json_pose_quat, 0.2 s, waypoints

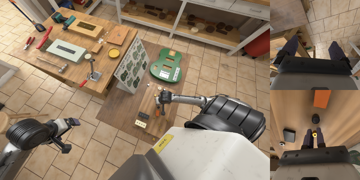R 187 -300 46, 1 0 -100, 56 83 0, 13. L 400 240 315, 0 0 -100, 0 100 0, 94. Base. Camera 201 -36 808, 26 -23 -94, -66 -75 0
{"right": {"position": [0.187, -0.300, 0.046], "rotation": [0.003, 0.290, 0.957, 0.000], "gripper": 0.013}, "left": {"position": [0.400, 0.240, 0.315], "rotation": [0.000, 0.000, 1.000, 0.000], "gripper": 0.094}, "base": [0.000, 0.000, 0.000]}

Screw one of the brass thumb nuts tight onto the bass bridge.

{"right": {"position": [0.202, -0.330, 0.077], "rotation": [0.003, 0.240, 0.971, 0.000], "gripper": 0.000}}
